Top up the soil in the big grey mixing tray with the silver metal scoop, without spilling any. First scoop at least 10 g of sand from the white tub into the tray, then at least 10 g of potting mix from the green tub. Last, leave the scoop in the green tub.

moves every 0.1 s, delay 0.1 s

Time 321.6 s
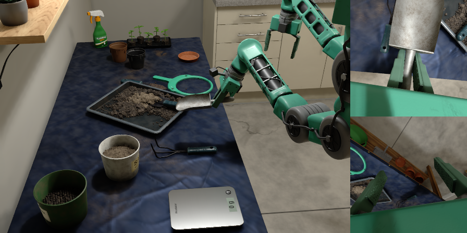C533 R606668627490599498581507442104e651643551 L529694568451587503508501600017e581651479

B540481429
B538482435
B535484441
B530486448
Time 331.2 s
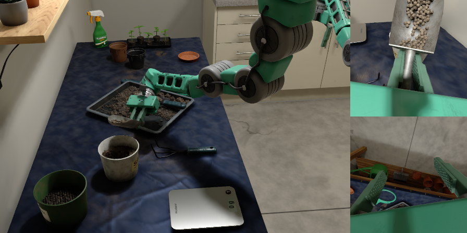C533 R646668655490600502555507417104e659643567 L455701532472532410407514534017e529645522

hold
L504498506500504500500
L509496513501509499500
L515495520502515498500
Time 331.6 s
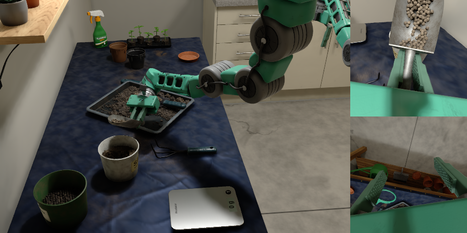C533 R645668655490599502555507417104e659643567 L456700534468533411409514538017e533647520

L517493525502518498500
L518493527502520498500
L517493527502521498500
L516494525502520498500
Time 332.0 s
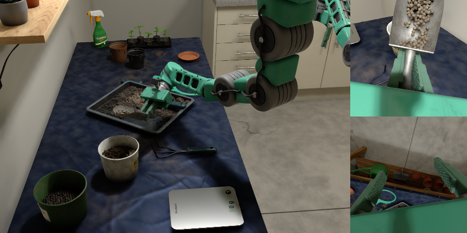C533 R646668655490600502555507417104e659643567 L463698545446537424423515562017e546652512

L515494526502520497500
L514495526502520497500
L513496525502520497500
L512497525501521498500
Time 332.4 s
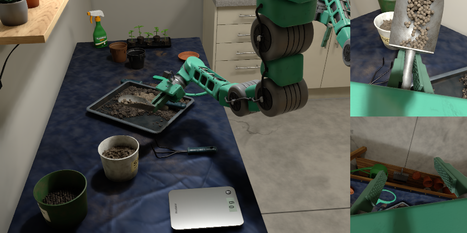C533 R646668655490600502555507417104e659643567 L469695556428543445447516583017e554655504

L510497525500521498500
L508500526500521498500
L507502527501521498500
L506504528501521498500
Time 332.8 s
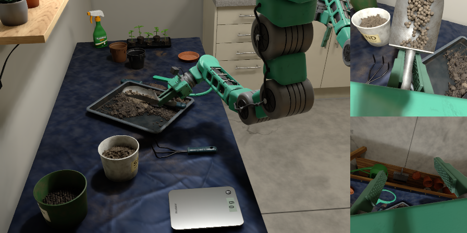C533 R646668655490600502555507417104e659643567 L473695567416546470475517595017e558657496

L505506529500520497500
L504508528500520496500
L502509527500521496500
L500511523500521496500
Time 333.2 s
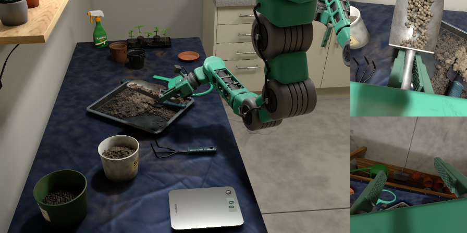C533 R646668655490600502555507417104e659643567 L475698580414550497506517598017e560659491

L498511521499521495500
L495511516498520495500
L493511511496520493500
L490509503492520489500
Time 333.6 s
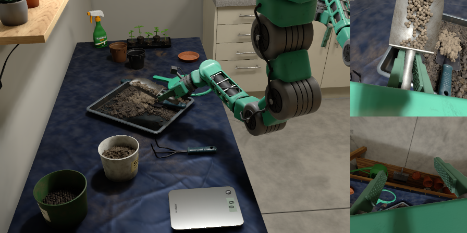C533 R646668655490600502555507417104e659643567 L474703588421557521537518591017e561659487

L486505498486519486500
L483500496481517485500
L483497497477515485500
L483494498475513486500
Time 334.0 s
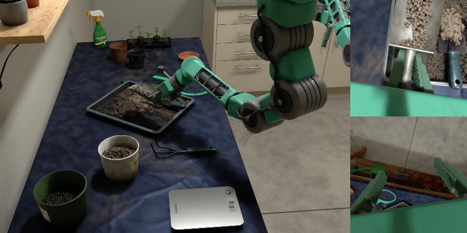C533 R646668654490600502555507417104e659643567 L469705587442578525565525572017e555654494

L482491499474513487500
L481488500473515490500
L481486500472516495500
L483486501472517498500
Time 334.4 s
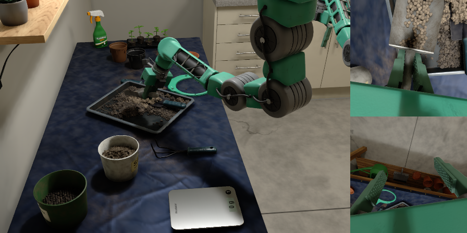C533 R646668655490599502555507417104e659644567 L460700586461592497584537540017e541643512

L485484503472518501500
L486484506472518504500
L489485509472518506500e492485533
L492488512473518508500
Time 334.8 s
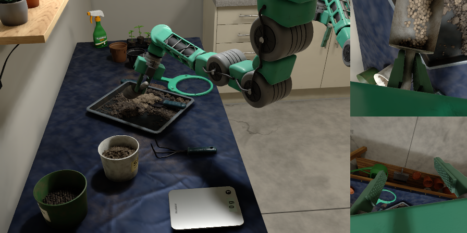C533 R646668655490600502555507417104e659644567 L454695588456586473588547504017e534633528

L493490514474518510500
L494490516475518511500
L497492517475518511500
L501493517476518513500
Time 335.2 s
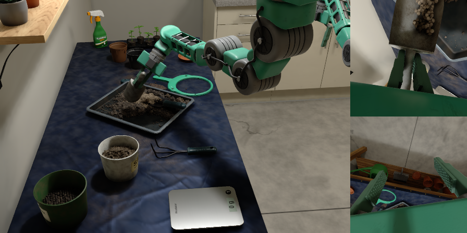C533 R646668655490600502555507417104e659644567 L451691594436564458577551461017e534627540

L504495517478518514500
L507499515479517516500
L509501513480517518500
L511501511482517518500
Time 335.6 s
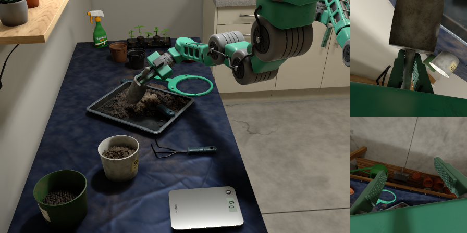C533 R646668655490600502555507417104e659644567 L454689601412529462547545424017e540631545

L511501509484516517500
L511501507486514518500
L512501506487514518500
L511500503490512515500
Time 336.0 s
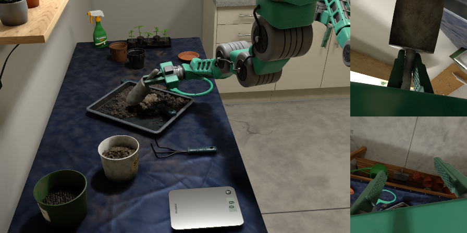C533 R646668655490600502555507417104e659644567 L459690605402498480518534408017e545639542

L508500501493508512500
L503499501497504506500
L500499501
hold
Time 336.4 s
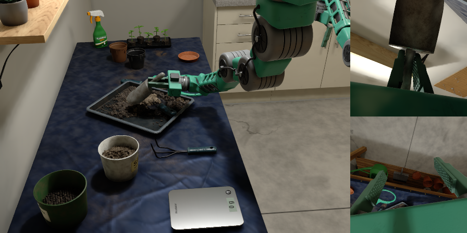C533 R646668655490600502555507417104e659644567 L461690606402487489507529405017e546642539

hold
L500500500
hold
hold
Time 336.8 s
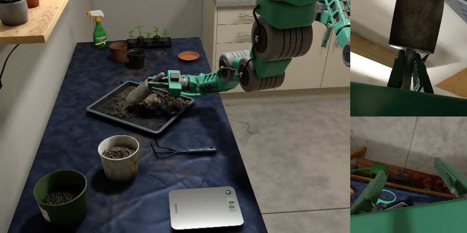C533 R646668655490600502555507417104e659644567 L461690605402487488507529405017e546643539

hold
L499499500501500500500
L497495499503497497500e501503496
L494490498505494492500e501504494
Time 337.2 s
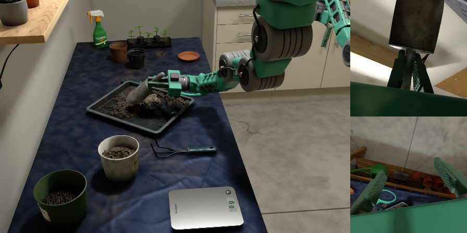C533 R646668655490600502555507417104e659644567 L461690605401488488508530405017e546643539

L489484496509489486500e499503492
L485480493512486482500
L483479488515485481500
L484480483516485481500
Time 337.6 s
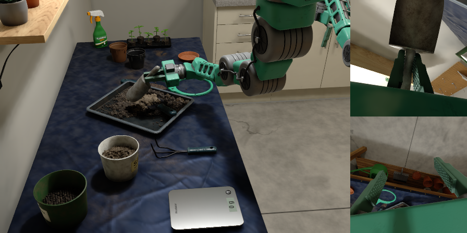C533 R646668655490600502555507417104e659644567 L455681602406517469535541416017e544641537

L488484477517485483500
L491484472519484485500
L493487466520483488500
L493488460521483490500
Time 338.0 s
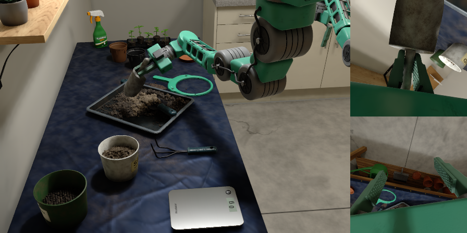C533 R646668655490599502555507417104e659644567 L451676592420544459560550437017e540637531

L493491453522484490500
L493491447523484490500
L493493443522485490500
L493495442521485491500
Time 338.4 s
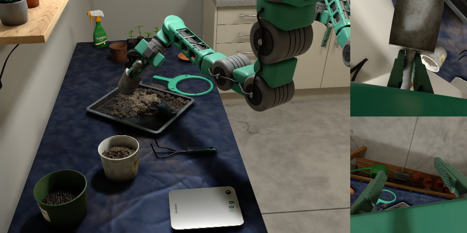C533 R646668655490599502555507417104e659644567 L449672571438569462579555471017e540641515

L493499440520486491500
L494503440519487491500
L495507439519488493500
L497510441517488495500
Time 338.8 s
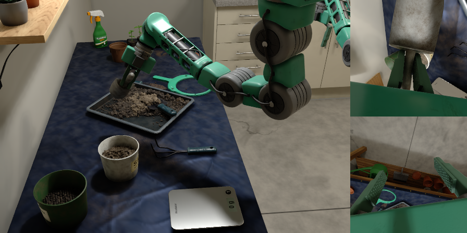C533 R646668655490599502555507417104e659644567 L446672546455586475588548504017e543645499

L500513440516485496500
L503513441516482497500
L507513441516479499500
L510513444514477500500
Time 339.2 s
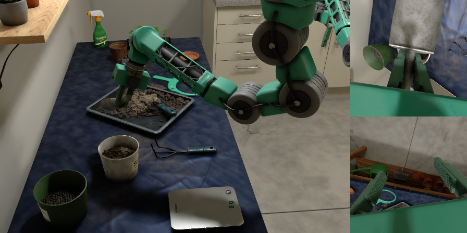C533 R646668655490599502555507417104e659644567 L447677520463592489585538536017e553651487

L511513450513475501500
L510511455512473502500
L509510461510473503500
L508509466508473504500
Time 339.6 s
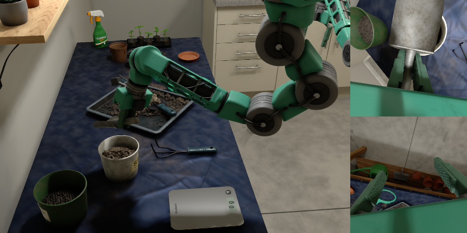C533 R646668655490600502555507417104e659644567 L452682499464593493563530572017e563655482

L507508469507472504500
L504507472507472504500
L501507475506472504500
L498506477505472505500
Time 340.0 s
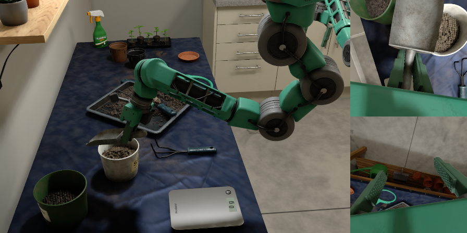C533 R646668655490600502555507417104e659644567 L455686485462592487521522595017e568658481

L494505479504472505500
L492506480504473505500
L491504483502478505500
L493502488501485503500
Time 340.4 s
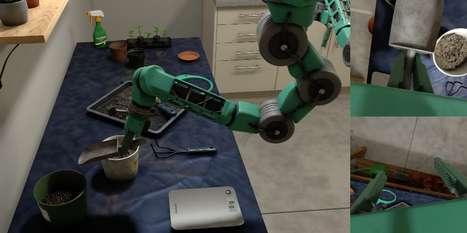C533 R646668655490600502555507417104e659644567 L453688477463590478485517597017e566660482

L497501494501493501500
L499500498500498501500
Le496512501
Le495512500
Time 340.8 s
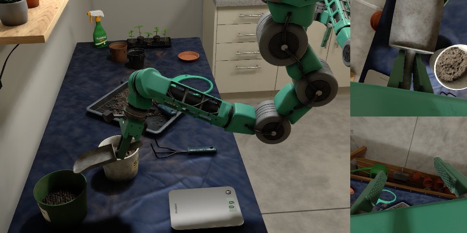C533 R646668655490600502555507417104e659644567 L451689474463590475475516596017e565661482

hold
hold
L495497499502500497500
L489494498503500493500
